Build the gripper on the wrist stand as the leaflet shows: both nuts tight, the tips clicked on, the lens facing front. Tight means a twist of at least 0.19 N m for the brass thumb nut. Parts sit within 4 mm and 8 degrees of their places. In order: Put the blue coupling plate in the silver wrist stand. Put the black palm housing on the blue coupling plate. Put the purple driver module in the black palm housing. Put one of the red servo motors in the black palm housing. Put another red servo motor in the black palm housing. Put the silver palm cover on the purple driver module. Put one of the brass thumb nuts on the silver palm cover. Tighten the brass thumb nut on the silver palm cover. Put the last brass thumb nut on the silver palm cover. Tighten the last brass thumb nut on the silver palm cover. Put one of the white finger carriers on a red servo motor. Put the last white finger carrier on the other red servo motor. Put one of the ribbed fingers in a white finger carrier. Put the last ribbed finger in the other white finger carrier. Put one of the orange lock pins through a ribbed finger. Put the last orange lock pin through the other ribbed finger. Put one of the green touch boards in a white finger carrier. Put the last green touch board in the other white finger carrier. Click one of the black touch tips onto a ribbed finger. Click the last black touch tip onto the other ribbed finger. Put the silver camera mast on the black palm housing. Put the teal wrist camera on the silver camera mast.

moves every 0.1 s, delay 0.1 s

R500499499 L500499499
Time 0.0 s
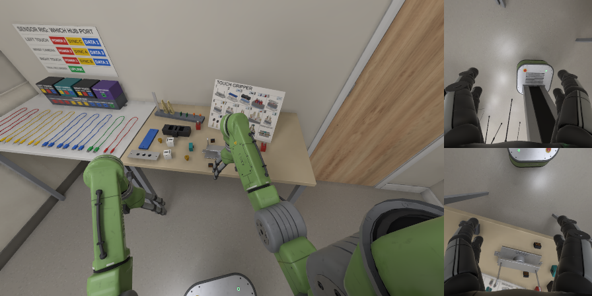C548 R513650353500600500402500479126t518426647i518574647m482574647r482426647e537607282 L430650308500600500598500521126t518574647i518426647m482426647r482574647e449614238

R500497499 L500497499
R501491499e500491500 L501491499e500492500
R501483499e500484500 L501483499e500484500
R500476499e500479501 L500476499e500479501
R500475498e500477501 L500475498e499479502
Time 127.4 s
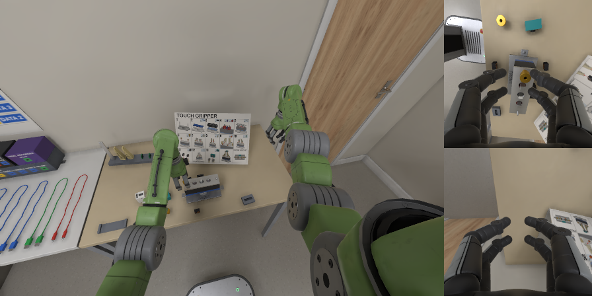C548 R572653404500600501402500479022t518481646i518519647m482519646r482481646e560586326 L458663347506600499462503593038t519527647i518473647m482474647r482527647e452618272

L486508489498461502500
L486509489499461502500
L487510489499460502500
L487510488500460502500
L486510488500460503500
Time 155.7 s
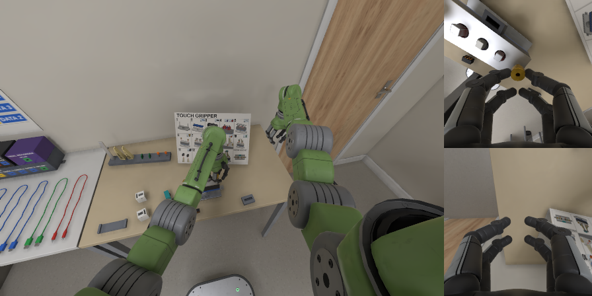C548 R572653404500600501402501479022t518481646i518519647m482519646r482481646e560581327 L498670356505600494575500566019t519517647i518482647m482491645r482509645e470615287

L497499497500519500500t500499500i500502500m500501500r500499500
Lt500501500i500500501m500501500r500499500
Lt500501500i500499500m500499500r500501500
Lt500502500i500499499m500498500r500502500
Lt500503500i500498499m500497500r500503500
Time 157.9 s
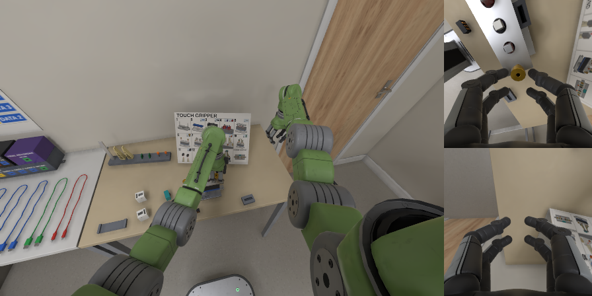C548 R572653404500600501402501479022t518481646i518519647m482519646r482481646e560581327 L500670359509600499509500600031t519524647i518477647m482477646r482523646e470618287

L497499505500445500500
L496499505501445500500
L495499504501445500500
L493499503500445500500
L492499502500445500500
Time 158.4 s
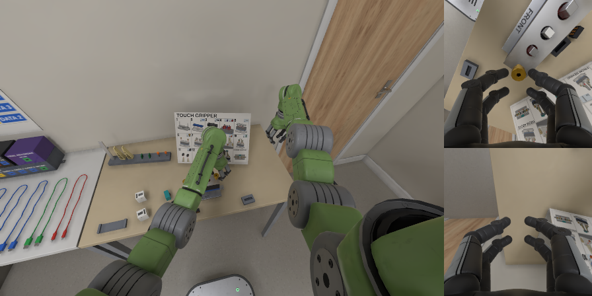C548 R572653404500600501402500479022t518481646i518519647m482519646r482481646e560581327 L498669363505600507418500558031t519524647i518477647m482477646r482523646e470617285

L492499501500445500500
L492499499500445500500
L492499497501445500500
L492499495501445500500
L492499494500445499500
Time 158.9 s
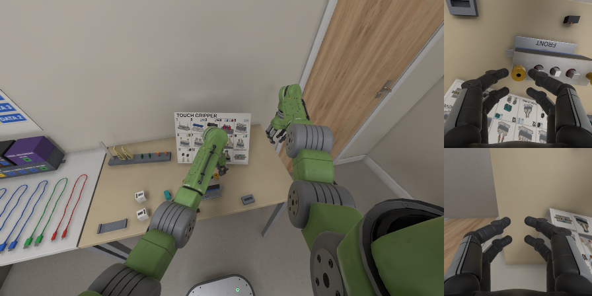C548 R572653404500600501402500479022t518481646i518519647m482519646r482481646e560581327 L494669363496600508409500459031t519524647i518477647m482477646r482523646e470614285

L494499493500445499500
L495499493500445500500
L496499492500445500500
L498499491500445500500
L500499491500444500500
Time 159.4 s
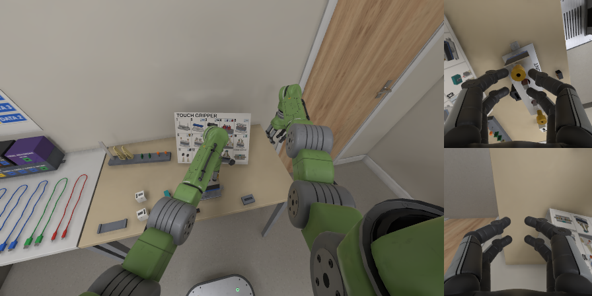C548 R572653404500600501402500479022t518481646i518519647m482519646r482481646e560581327 L491670360491600501489500401031t519524647i518477647m482477646r482523646e471609286

L501498491500445500500
L502499491500445500500
L503500492500445500500
L505499494500445500500
L506499495500445499500
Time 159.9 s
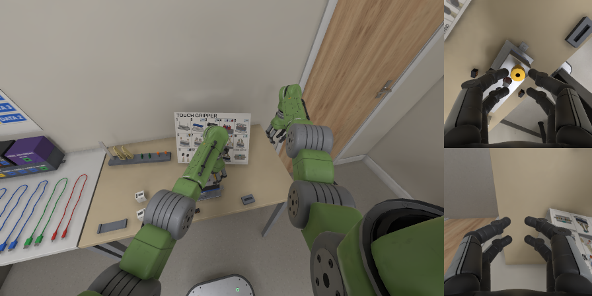C548 R572653404500600501402501479022t518481646i518519647m482519646r482481646e560581327 L493670356494600493580500440031t519524647i518477647m482477646r482523646e471602287

L506498496500445499500
L506499497500446500500t499497500i500503500m500502500r500497500
L505499499500455500500t499494500i500506500m500504500r500495500
L504499499500467500500m500504500
L502499499500482500500t500495500i500505500m500504500r500495500
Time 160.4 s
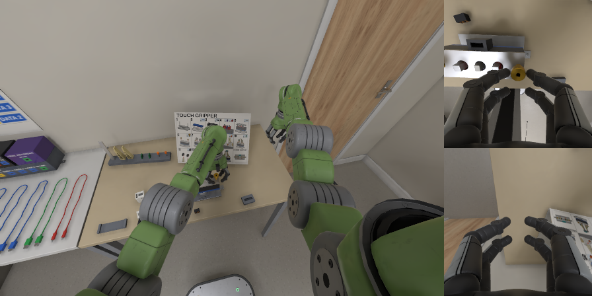C548 R572653404500600501402501479022t518481646i518519647m482519646r482481646e560581327 L497669355503600491596500529023t518520647i518480647m482479646r482520646e471595288

L500499498500494500500t500499499i500501499m500504500r500496500
Lt500494498i500509497m500506498r500494498
Lt500486494i500521491m500517493r500483492
L499499498501503500500t500479491i500529486m500524488r500476487
L498499498501513500500t500482492i500526488m500517492r500483492
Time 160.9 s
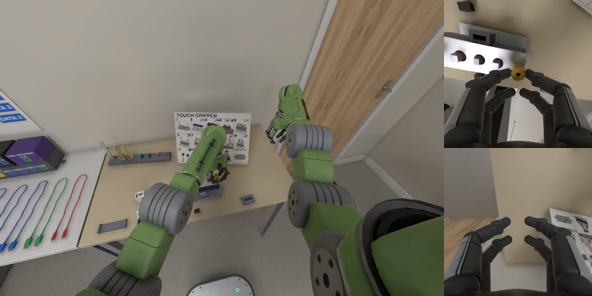C548 R572653404500600501402501479022t518481646i518519647m482519646r482481646e560581327 L497670355503600492592500538018t518517646i518483646m482492642r482507642e470595287

L496499498500526500500t500483493i500524489m500510496r500490496
L494498498500540500500t500485494i500522491m500507497r500493498
L492499499500550500500t500486495i500520492m500506498r500494498
L492499501500554500500t500488496i500519493m500504499r500496499
L492499502500555500500t500489496i500517494m500503499r500498499
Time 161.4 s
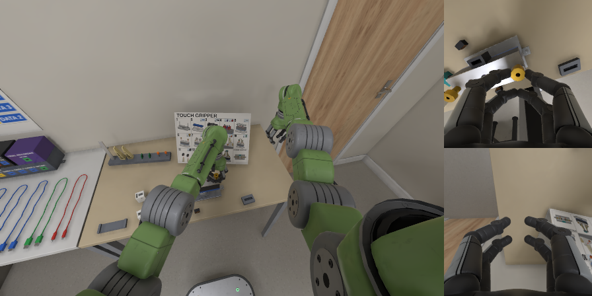C548 R572653404500600501402501479022t518481646i518519647m482519646r482481646e560581327 L494670355497600491596500473018t518517646i518483646m482493642r482505642e471597288

L493499503501555500500t501490497i500515495m500501500r500499500
L494499504501556500500t501492497i500512496m500499501r500502501
L496499505500556500500t500493497i500511496m500497501r500503501
L497499506500555500500t500494498i500509497m500496501r500504501
L499499506500555500500t500495498i500508497m500495501r500504501
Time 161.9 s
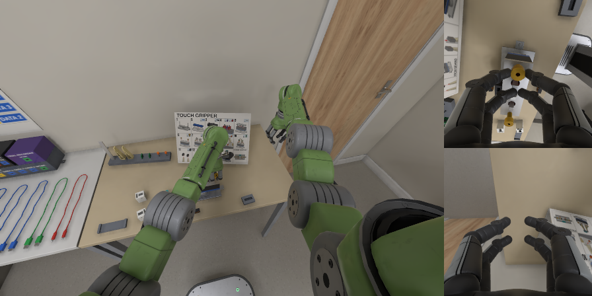C548 R572653404500600501402501479022t518481646i518519647m482519646r482481646e560581327 L491669358492600498525500403019t518517647i518482647m482491644r482508643e471603286

L501499506500555500500t500494498m500498501
L502499506500555500500t500492498i500511497m500501500r500499500
L504499505501555500500t500491497i500513496m500505499r500496499
L505499504501555500500t500490496i500514495m500505498r500495498
L506500503500556500500t500491497i500512496m500502499r500498500
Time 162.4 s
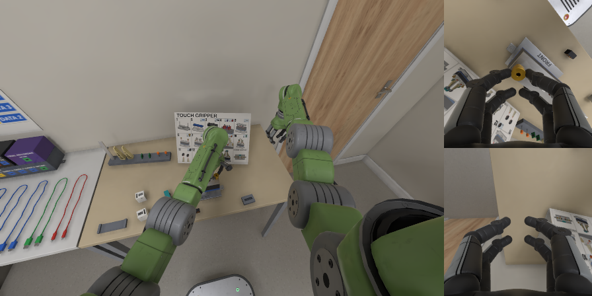C548 R572653404500600501402501479022t518481646i518519647m482519646r482481646e560581327 L493669363494600507430500429019t518517647i518483647m482491644r482508643e471608285

L507500501500556500500t500493497i500509497m500498500r500502501
L507499500500555500500t500494498i500508498m500496502r500504502
L507499498500555500500t500494498i500506498m500495501r500505501
L507500497500555500500m500497501r500503501
L506500495500555500500i500507498
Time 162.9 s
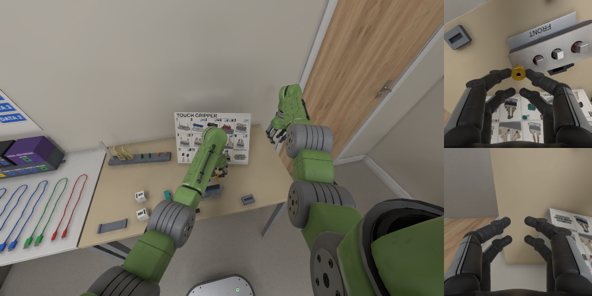C548 R572653404500600501402501479022t518481646i518519647m482519646r482481646e560581326 L497669364502600509403500525019t518518647i518483647m482488645r482511645e470612285

L505499494500555500500t500492497i500509497m500502499r500498499
L504499493500555500500t500491496i500511496m500504498r500496498
L503499492500555500500t500491497
L502500491500556500500t500490497i501512496m500503499r500497499
L500499490500556500500t500490496i501514495m500503499r500497499
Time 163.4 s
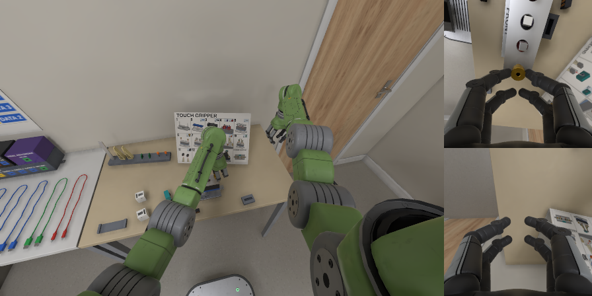C548 R572653404500600501402500479022t518481646i518519647m482519646r482481646e560581326 L500670361508600502473500596019t518517647i518483647m482491643r482509643e470614285

L498499491500555500500
L497499491500555500500t500491497i501512496m500501500r500499500
L496499492500555500500t500492497i501512496m500499501r500501500
L494499493500553500500i501511496
L495499494500545500500m500498501r500502501
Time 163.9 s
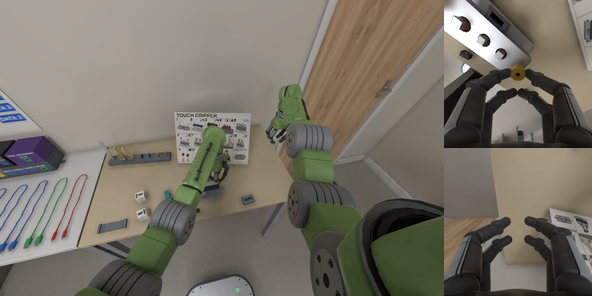C548 R572653404500600501402501479022t518481646i518519647m482519646r482481646e560581327 L499670357506600494569500572019t518517647i518482647m482492643r482507643e470615287

L495499496500534500500t500494498i501508497
L497499497500518500500t500498499i500503499m500500499r500500501
L498499498500506500500t500501500i500499500m500500499r500499499
Lt500501500i500499500m500499500r500500499
Lt500502500i500499500m500498501r500502500
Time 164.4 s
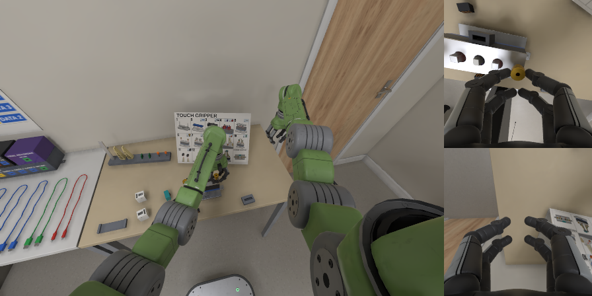C548 R572653404500600501402501479022t518481646i518519647m482519646r482481646e560581327 L497670355503600492593500538022t518518647i518481647m482491643r482508643e471619287

Lt500502500i500498500m500497501r500503500
Lt500505500i500495500m500492501r500508501
Lt500504500m500490502r500510502
Li500498500m500491502r500510503
Lm500494502r500507503
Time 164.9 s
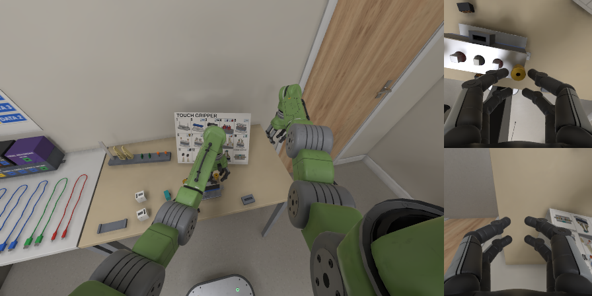C548 R572653404500600501402501479022t518481646i518519647m482519646r482481646e560581327 L497670355503600492593500538031t518524647i518476647m482482645r482517645e471619288

Li500500499m500496501r500505501
hold
Lr500502500
hold
hold
L501499500500486500500
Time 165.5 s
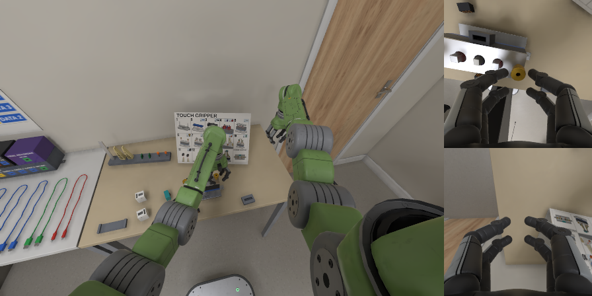C548 R572653404500600501402501479022t518481646i518519647m482519646r482481646e560581327 L497670355503600492592500538031t518524647i518476646m482477646r482523646e471619288

L503499501500471500500
L504499502500458499500
L504499503500448499500
L503499505500444500500
L502499505500443500500
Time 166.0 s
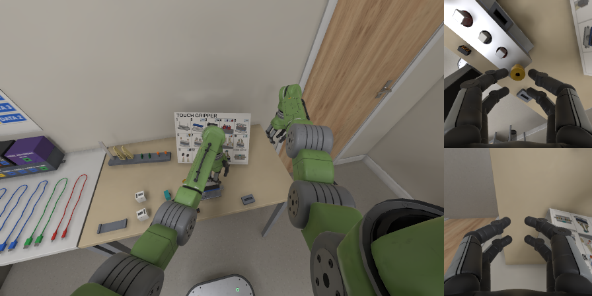C548 R572653404500600501402500479022t518481646i518519647m482519646r482481646e560581327 L499670358508600496546500589031t518524647i518476646m482477646r482523646e470618287

L500499506501443500500
L498499506500443500500
L497499506500442500500
L495499506500442500500
L494500504500442500500
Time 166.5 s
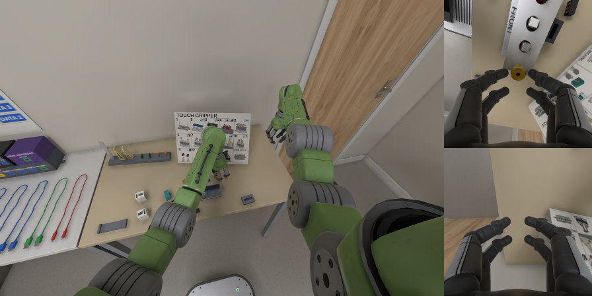C548 R572653404500600501402500479022t518481646i518519647m482519646r482481646e560581327 L499670362507600505443500582031t518524647i518476646m482477646r482523646e470618286

L492499503501443500500
L492498501501443500500
L492499499500442500500
L492499498500442499500
L491499496500443500500
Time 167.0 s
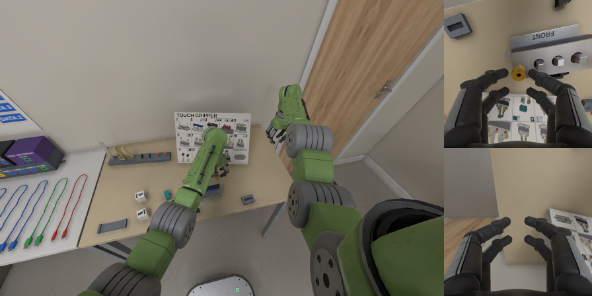C548 R572653404500600501402501479022t518481646i518519647m482519646r482481646e560581327 L495670364499600509401500488031t518524647i518476646m482477646r482523646e470615285

L491499495500443500500
L493499493500442500500
L495499492500442500500
L496499492500444500500t500497500i500502500m500502500r500498500
L497499492500453500500t500491500i500508500m500508500r500492500
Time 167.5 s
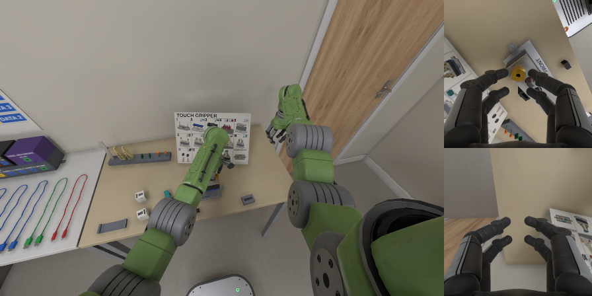C548 R572653404500600501402501479022t518481646i518519647m482519646r482481646e560581327 L492670361492600503464500407031t518524647i518476646m482477646r482523646e471610285

L498499493500465500500t500487500i500511500m500511500r500488500
L499499496500481500500t500494500i500511500m500510500
Lt500500499i500499500m500505500r500495500e500520503
Lt500491497i500508497m500505498r500495498e500521502
Lt500481492i500521490m500517491r500483491e500521501
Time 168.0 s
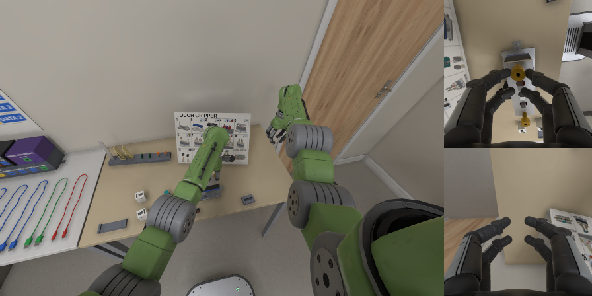C548 R572653404500600501402501479022t518481646i518519647m482519646r482481646e560581327 L491670359491600499507500400021t518518648i518481648m482488646r482512647e471607286

Lt500473487i500533483m500527484r500472484e500521501
Lt500470485i500537479m500527483r500473483e500521501
Lt500471485m500525484e500521501
Le500520501
Lt500472486m500524485r500476485e500520501
Le500520501
Le500520501
Le500520501
Lt500473486i500536480
hold
L499499499501502500500
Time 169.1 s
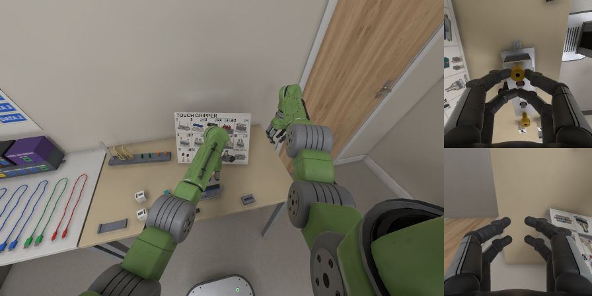C548 R572653404500600501402501479022t518481646i518519647m482519646r482481646e560581327 L491670359491600499506500400017t518515647i518483646m482495643r482505643e471607286

L499499501501513500500
L500499503500526500500
L501499505500541500500
L502499506500552499500
L504499506500556499500
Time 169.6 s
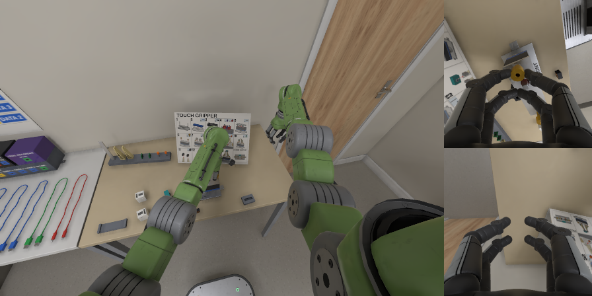C548 R572653404500600501402501479022t518481646i518519647m482519646r482481646e560581327 L491670361491600503469500405016t518515647i518483646m482495643r482505643e471609286

L505499505501557500500
L507498503501558500500
L508498502501558500500
L508499500500557500500
L508499498500555500500
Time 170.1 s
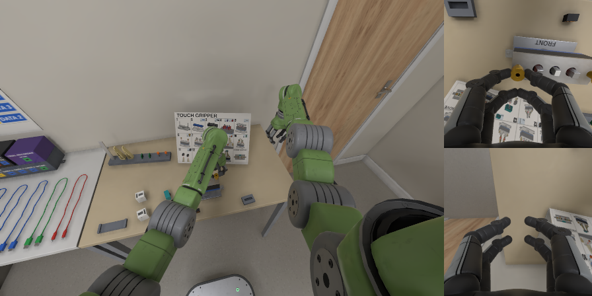C548 R572653404500600501402501479022t518481646i518519647m482519646r482481646e560581327 L495670364498600509402500482016t518515647i518483646m482495643r482505643e470613285

L507499497500547499500
L505498496500537499500
L504499496500532500500
L504499495500532500500
L504498495500532500500
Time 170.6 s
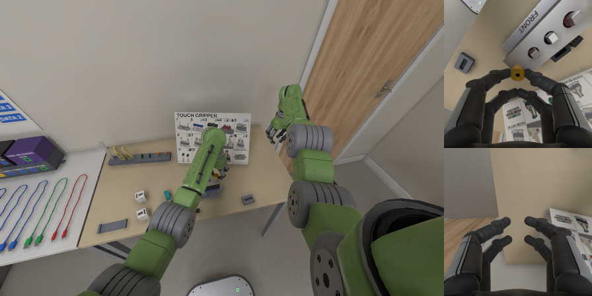C548 R572653404500600501402501479022t518481646i518519647m482519646r482481646e560581326 L498670363505600507420500560016t519515647i518483646m482495643r482505643e470615285

L503499495500531500500
L502499494500531500500
L502498493500532499500
L501499493500532500500
L500499493500532500500
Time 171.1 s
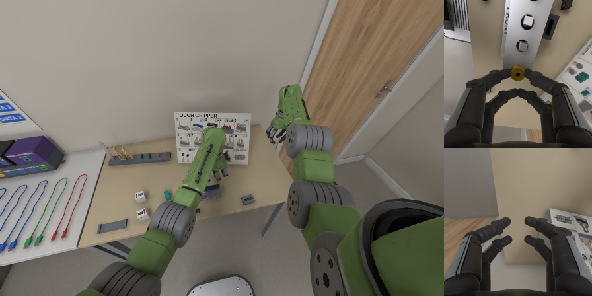C548 R572653403500600501402501479022t518481646i518519647m482519646r482481646e560581326 L500670361508600503467500594016t519515647i518483646m482495643r482505643e470616285

L499499493500532500500
L499499494500529500500
L499499495500518500500
L499499497500507500500
Re500498502 Le501502504
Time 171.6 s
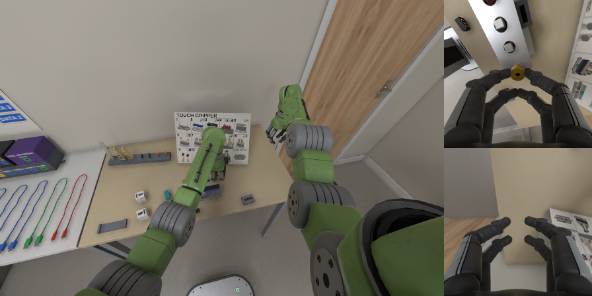C548 R572653403500600501402500479022t518481646i518519647m482519646r482481646e560581326 L500670359509600499517499599017t520515647i518483646m482495643r482505643e470616286

hold
hold
R499497498500500500500 L499499496500513500500i501536480
R499498497 L498499494500525500500i501536480
L498499494500530500500i502536480
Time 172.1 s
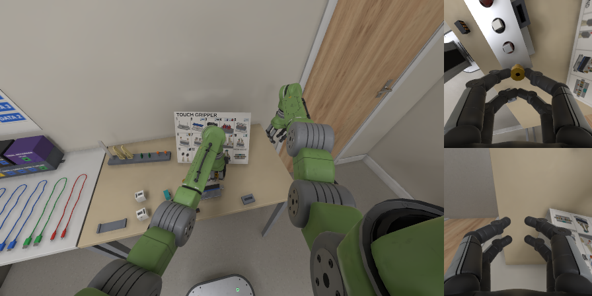C548 R572652404500600500402500479022t518481646i518519647m482519646r482481646e560579327 L500669358508600498524499597017t520515647i518483646m482495643r482505643e470616286

L497499495500528500500i502536480
L497499496500518500500i502536480
Li502536480
Li502534481
Li502534481m500523486
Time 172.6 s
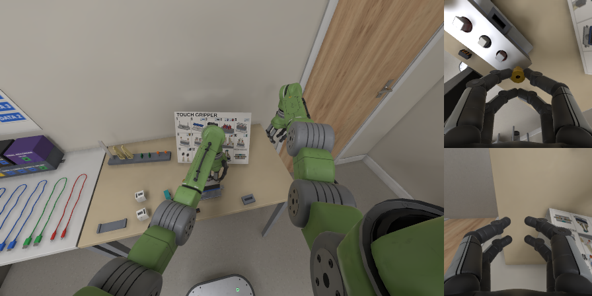C548 R572652403500600500402500479022t518481646i518519647m482519646r482481646e560579326 L499669357507600495558500581015t520515647i518484646m482495643r482505643e470616286

Lt499480491i502527487m500518490r500482490
Lt500493498i501510497m500507497r500493497
Lt500501500i500499500m500499500r500501500
L502499496r500501500
Lt499501500i500499500m500499500r500501500
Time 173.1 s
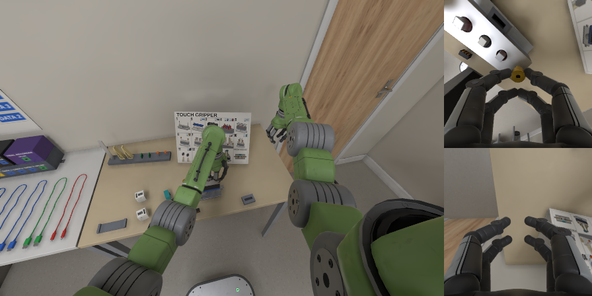C548 R572652403500600500402500479022t518481646i518519647m482519646r482481646e560579326 L499669357507600495559500581018t520517647i518483647m482494643r482506643e470616286

Lt499501500i500499500m500498500r500502500
Lt499504499i500495500m500493501r500507501
Lt499508499i500491500m500486502r500514502
Lt499506499m500486502r500514502
Lt500503500i500497500m500490502r500510502
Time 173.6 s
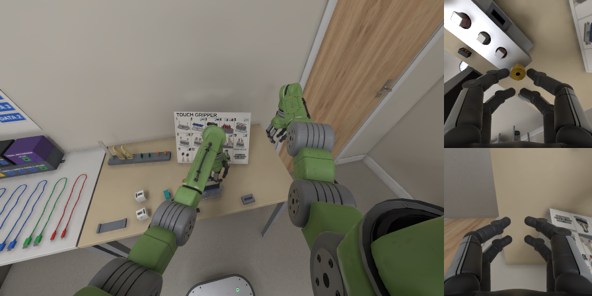C548 R572652404500600500402500479022t518481646i518519647m482519646r482481646e560579327 L499669357507600495559500581030t519523647i518477647m482486644r482514645e470616287

Li500501500r500506501
Lt500499500i500502500m500497501
hold
hold
L499487498500499500500
L496476497500496500500t500503500i500498500m500497500r500503500
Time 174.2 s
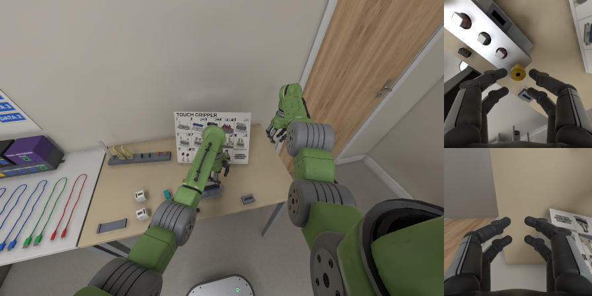C548 R572652404500600500402500479022t518481646i518519647m482519646r482481646e560579327 L499669357507600495558500581035t518525647i518474647m482475647r482525646e470616287

L486476493499483501500t500507500i500493500m500493500r500507500
L475482489497469502500m500493500r500507500
L469489487497461502500i500496500
L467495486497459503500e486502488
L467500486497459503500e486505489
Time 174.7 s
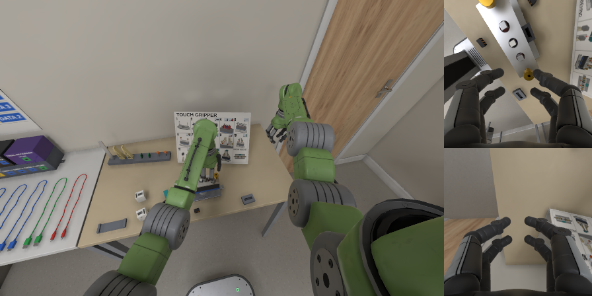C548 R572652404500600500402500479022t518481646i518519647m482519646r482481646e560579327 L490659354507600496522502598047t518532647i518468647m482469647r482531646e466614283

L469502487497459502500
L469504487498459502500
L469505487498460503500
L469505486497460502500
L468504486498460502500
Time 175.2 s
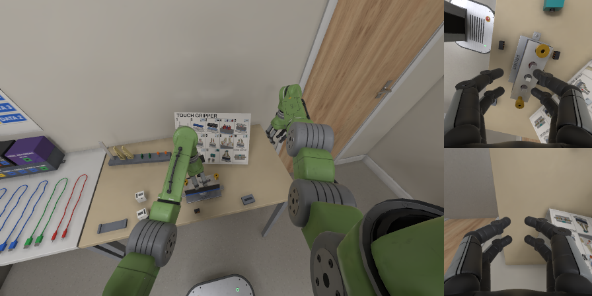C548 R572653404500600500402500479022t518481646i518519647m482519646r482481646e560580327 L474661347505600497448505585047t518532647i518468647m482468647r482532646e458617274

L468505487498460502500
L469505487498460502500
L469505487498460502500
L469505487498460502500
L469505487499460502500
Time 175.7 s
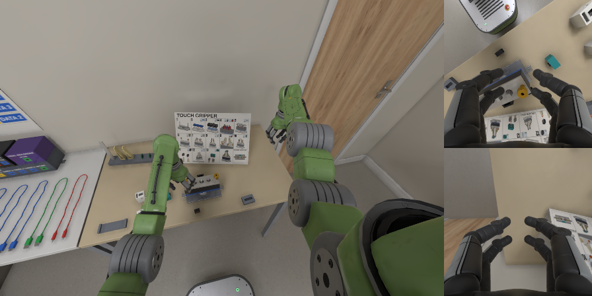C548 R572653404500600500402500479022t518481646i518519647m482519646r482481646e560580327 L457664341504600498403505525047t518532647i518468647m482468647r482532646e452617266

L469505486499460502500
L469505486499460502500
L469504487499460502500e492501491
L469504487499460501500e492503492
L469505487499460501500e493502492
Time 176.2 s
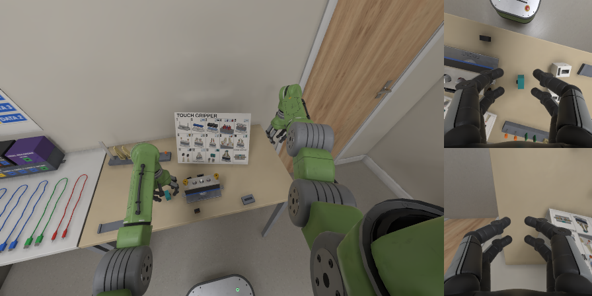C548 R572653404500600500402500479022t518481646i518519647m482519646r482481646e560580327 L440667334503600498413502451047t518532647i518468647m482468647r482532646e447617259

L469506487500460502500
L469505487500460502500
L470505487500460501500
L470506487500460501500
L469508487500460501500
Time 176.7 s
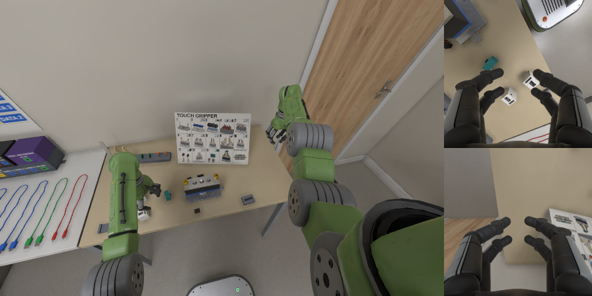C548 R572653404500600500402500479022t518481646i518519647m482519646r482481646e560580327 L423670328502600500471500404047t518532647i518468647m482468647r482532646e444617254

L469509487500461501500
L470513487500462501500
L473517488500465501500
L484521492500478501500
L495521497
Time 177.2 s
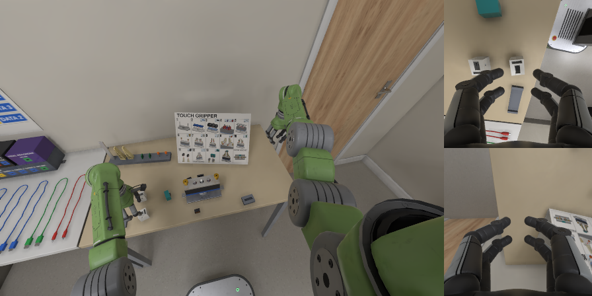C548 R572653404500600500402500479022t518481646i518519647m482519646r482481646e560580327 L407677322501600500542499409048t518532647i518468647m482468647r482532646e440617252

L500514499
hold
hold
hold
hold
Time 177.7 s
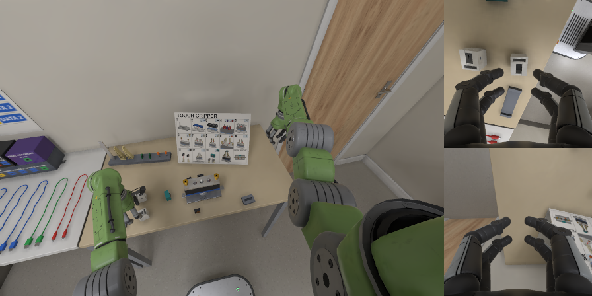C548 R572653404500600500402500479022t518481646i518519647m482519646r482481646e560580327 L406683321500600500548500412048t518532647i518468647m482468647r482532646e440619252

hold
L500500499
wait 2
L501509498t500497500i500503500m500503500r500497500e500498501
L502518497t500496499i500505499m500505499r500495499
L501520498t500490498i500514497m500514497r500487497
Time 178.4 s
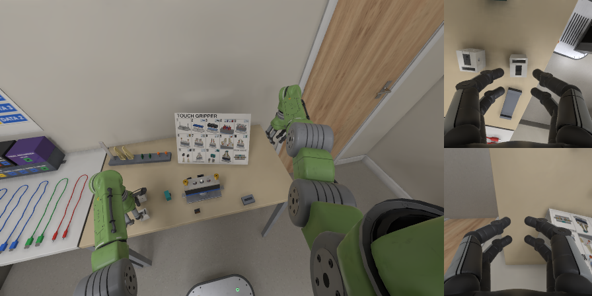C548 R572654404500600500402500479022t518481646i518519647m482519646r482481646e560580327 L406687321500600500548500412045t518530647i518470647m482469647r482531646e440620252

L500518499t500497500i500503500m500504500r500497500
L500512499t500497501i500503501m500503501r500497501
L500507498t500502501i500497501m500502502r500499502
L500502499r500497500
Lm500505500r500496500
